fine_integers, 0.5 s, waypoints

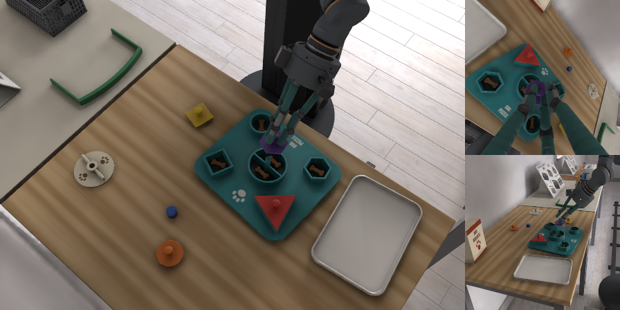R 457 263 136, 64 -1 -76, 76 -2 65, 20. Camera 894 525 996, -35 -31 -88, -63 78 -2
45664,26295,13636,18351,17903,6571,2045

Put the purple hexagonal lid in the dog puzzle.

43603,31265,11876,14392,22226,8092,46
